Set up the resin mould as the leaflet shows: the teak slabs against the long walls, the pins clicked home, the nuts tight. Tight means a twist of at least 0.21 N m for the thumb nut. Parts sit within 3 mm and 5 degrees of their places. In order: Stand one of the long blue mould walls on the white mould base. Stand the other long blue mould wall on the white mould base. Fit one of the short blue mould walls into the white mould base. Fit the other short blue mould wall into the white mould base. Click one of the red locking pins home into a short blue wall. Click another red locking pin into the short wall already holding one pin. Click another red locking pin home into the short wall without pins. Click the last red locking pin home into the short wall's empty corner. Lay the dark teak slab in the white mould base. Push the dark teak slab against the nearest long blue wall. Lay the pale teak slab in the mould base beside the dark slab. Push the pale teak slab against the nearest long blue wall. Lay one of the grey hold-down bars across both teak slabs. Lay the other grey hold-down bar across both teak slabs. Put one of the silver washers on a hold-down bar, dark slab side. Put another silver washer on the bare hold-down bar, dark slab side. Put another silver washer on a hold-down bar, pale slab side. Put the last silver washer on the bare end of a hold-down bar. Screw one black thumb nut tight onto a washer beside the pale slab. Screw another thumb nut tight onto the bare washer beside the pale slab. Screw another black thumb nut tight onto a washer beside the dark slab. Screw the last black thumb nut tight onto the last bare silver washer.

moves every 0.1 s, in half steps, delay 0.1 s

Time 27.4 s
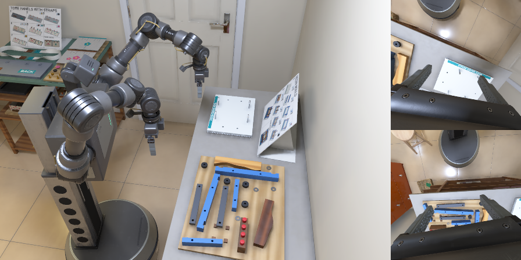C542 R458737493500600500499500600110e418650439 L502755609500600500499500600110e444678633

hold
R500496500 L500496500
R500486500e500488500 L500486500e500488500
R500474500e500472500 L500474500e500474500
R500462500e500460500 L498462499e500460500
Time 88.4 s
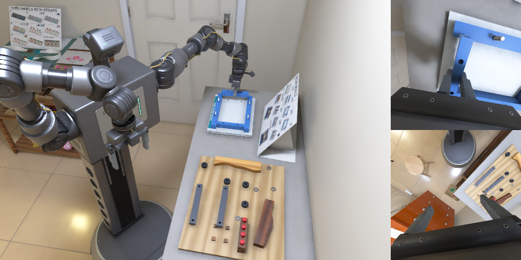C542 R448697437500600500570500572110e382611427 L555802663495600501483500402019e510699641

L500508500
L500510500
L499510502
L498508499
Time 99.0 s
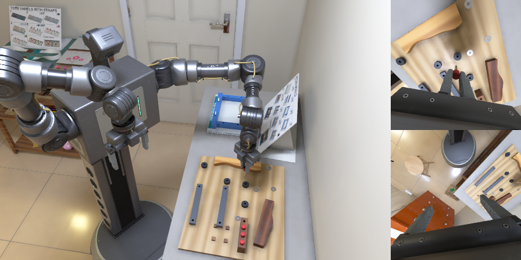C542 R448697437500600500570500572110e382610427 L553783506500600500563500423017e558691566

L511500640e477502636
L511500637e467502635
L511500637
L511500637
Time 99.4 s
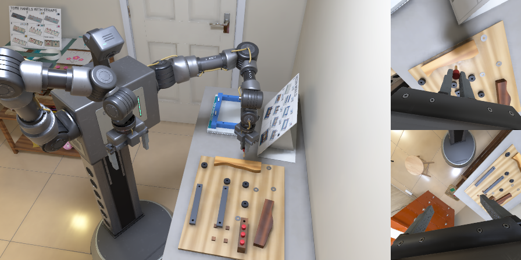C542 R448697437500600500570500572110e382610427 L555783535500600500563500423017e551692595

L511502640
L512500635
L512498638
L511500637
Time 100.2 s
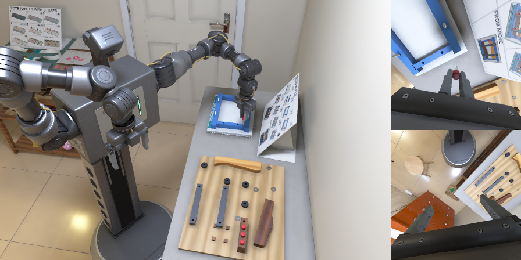C542 R448697437500600500570500572110e382610427 L560783593500600499563500423017e518698636

Re501498498 L512498635e451444532
L513498637e466440518
L513498637e474458512
L513498637
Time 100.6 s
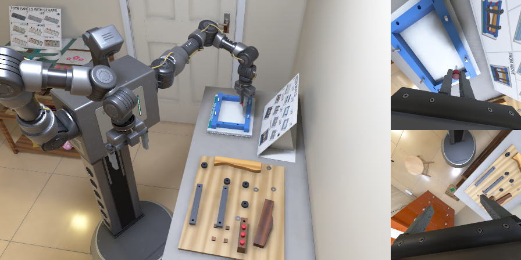C542 R448697437500600500570500572110e382610427 L562783622499600500563500423017e510687641

L512502638
L512502632
L509508614
L507516589
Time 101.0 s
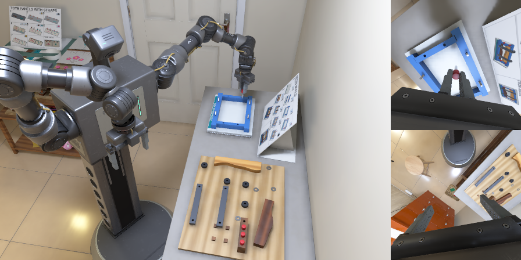C542 R448697437500600500570500572110e382610427 L564783651500600500563500423017e510686640

L505530555
L503540527
L502538507
L500526500
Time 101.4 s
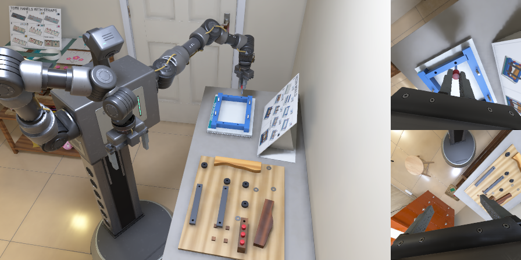C542 R448697437500600500570500572110e382610427 L565789661500600500563500423017e515690638

L500512497
hold
hold
hold
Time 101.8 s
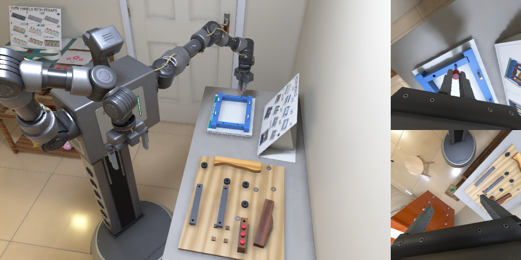C542 R448697437500600500570500572110e382610427 L565792661500600500563500423017e515691638

hold
L500504500
L497508500
L498510499
L498510499
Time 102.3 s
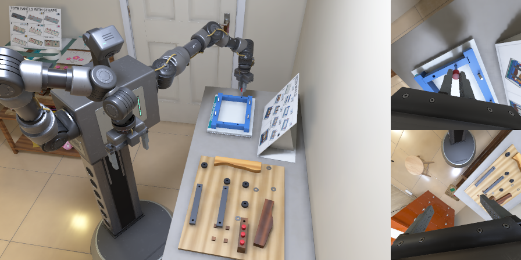C542 R448697437500600500570500572110e382610427 L565793661500600500564500423017e515692638

L500510500
L500510500
L500508500
hold
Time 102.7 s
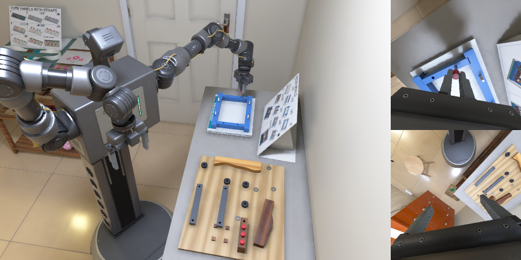C542 R448697437500600500570500572110e382610427 L565795661500600500564500423017e516693637

hold
hold
L498506499
L498516499
L500524500
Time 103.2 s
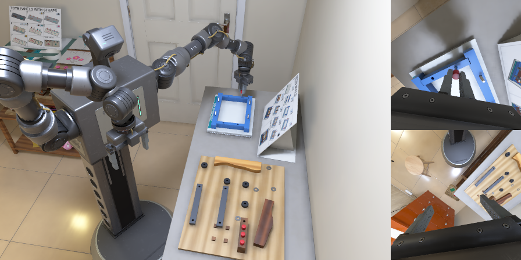C542 R448697437500600500570500572110e382610427 L565797661500600500564500423017e517693637

L500528500
L500526500
L500526500
L500528500
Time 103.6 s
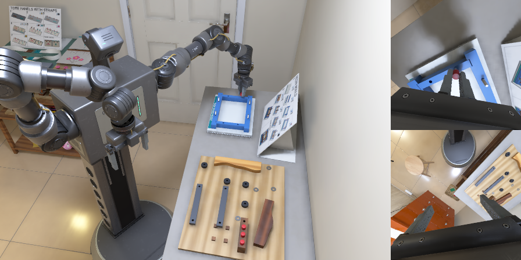C542 R447697437500600500570500572110e382610427 L565801661501600500564500423017e518695636

L500528500
L500522500
L500516500
L500512500
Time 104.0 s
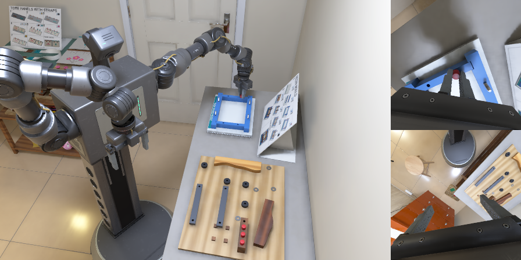C542 R447697437500600500570500572110e382610427 L565804661500600500564500423017e520697635

hold
hold
hold
L500506500
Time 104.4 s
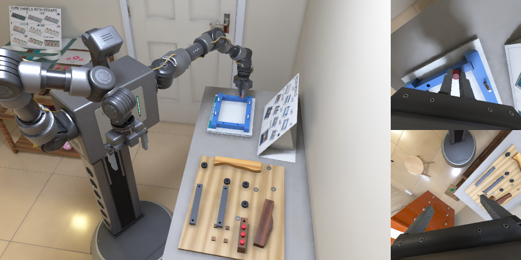C542 R447697437500600500570500572110e382610427 L565804661500600500564500423017e520697635

L500502500e493506505
Re499500502 L500498500500500500500e492502506
hold
hold
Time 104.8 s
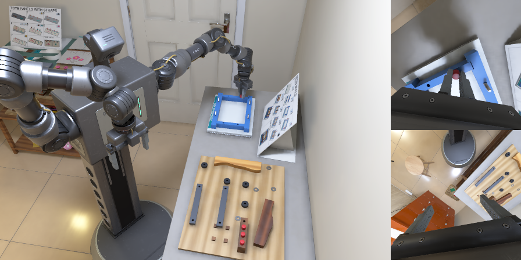C542 R448697437500600500570500572110e382610427 L565804661500600500564500423017e519697635

hold
hold
hold
hold
hold
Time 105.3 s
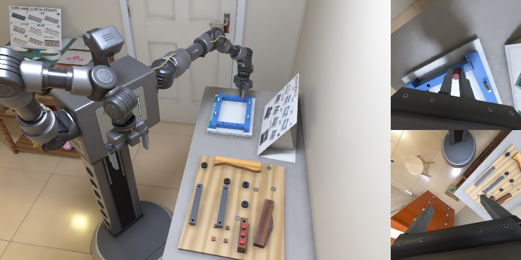C542 R448697437500600500570500572110e382610427 L565804661500600500564500423017e519697635

L498498499500500500511
hold
hold
hold
L500492500
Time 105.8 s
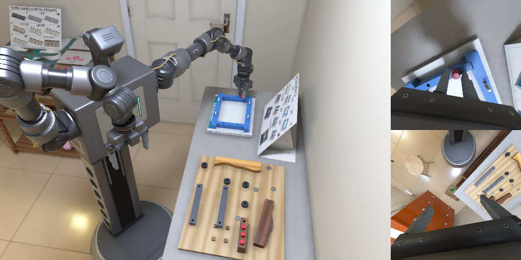C542 R448697437500600500570500572110e382610427 L565804661500600500564500423028e519697635

L500482500
L498466493
L496452480
L495452454500500500511
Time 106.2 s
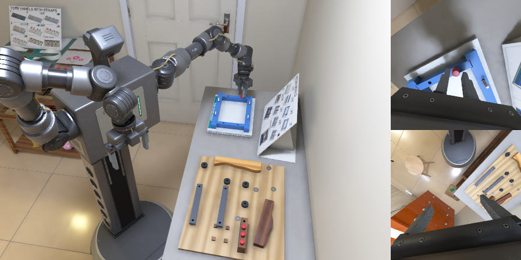C542 R448697437500600500570500572110e382610427 L565799660500600500564500423028e515693638

L493470420
L490486390
L490496372e488502508
L490500366
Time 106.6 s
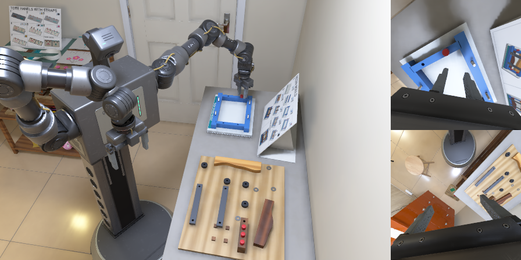C542 R448697437500600500570500572110e382610427 L563793642501600501564500423039e511691640

L489500363
L486500361
L488500359
L488500362
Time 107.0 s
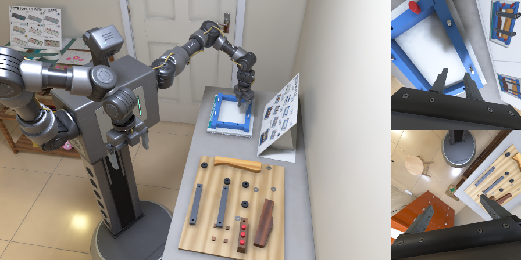C542 R448697437500600500570500572110e382610427 L561793613501600501564500423039e516693637

L488500362
L488500365
L488500362
L488500362
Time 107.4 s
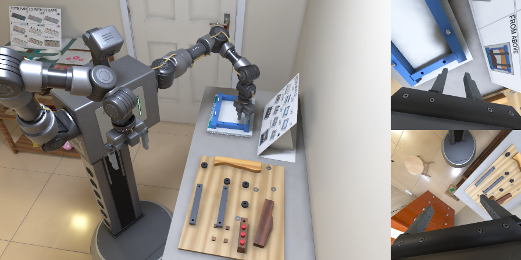C542 R448697437500600500570500572110e382610427 L559793584501600500564500423039e530697626

L488500362
L488500359
L488500362e571520392
L488500359
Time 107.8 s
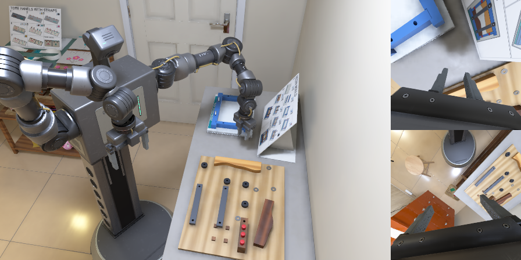C542 R448697437500600500570500572110e382610427 L556793555500600500564500423039e545703606

L488498362e559504371
L485500362e551492366
L488498362e541478355
L488500362e529482358
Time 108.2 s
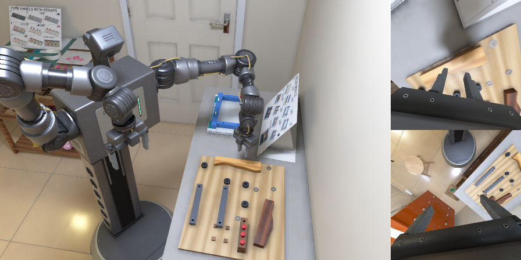C542 R448697437500600500570500572110e382610427 L554793526500600500564500423039e556702578

L488500362e516492357
L488498365
L485500362e494494362
L485500362e484490361
